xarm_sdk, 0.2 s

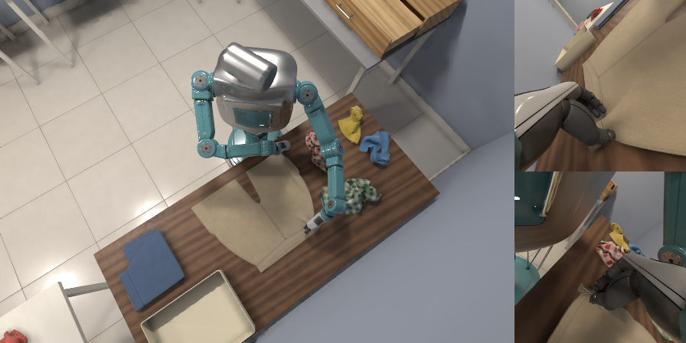R 267 167 70, 0 0 -100, -54 84 0, 0, tips 13 34 125, 21 48 125, 3 50 126. L 634 353 16, 1 -1 -100, -77 64 -2, 36, tips 15 -20 125, 21 -70 126, 4 -71 125. Base. Camera 824 92 1487, -29 -3 -96, -11 99 0
right.set_servo_cartesian([267.4, 167.0, 69.7, -180.0, 0.0, -147.6])
right.set_gripper_position(0)
right.move_thumb(13.4, 34.4, 124.6)
right.move_index(21.1, 47.9, 124.9)
right.move_middle(3.0, 50.0, 125.7)
left.set_servo_cartesian([634.1, 352.7, 16.4, -178.9, 0.0, -129.8])
left.set_gripper_position(320)
left.move_thumb(15.2, -19.6, 124.8)
left.move_index(21.2, -70.1, 125.6)
left.move_middle(4.4, -71.4, 125.3)
base.move(0.0, 0.0, 0.0)

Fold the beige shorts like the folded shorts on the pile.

right.set_servo_cartesian([267.7, 167.3, 69.6, -180.0, 0.0, -147.6])
right.move_thumb(20.3, 75.3, 103.6)
right.move_index(17.8, 23.7, 111.4)
right.move_middle(5.5, 35.7, 117.6)
left.set_servo_cartesian([633.9, 352.7, 11.4, -179.3, -0.4, -129.8])
left.set_gripper_position(226)
left.move_thumb(15.1, -24.5, 124.7)
left.move_index(21.2, -64.0, 125.6)
left.move_middle(4.4, -66.3, 125.3)
base.move(0.1, -0.2, 0.0)
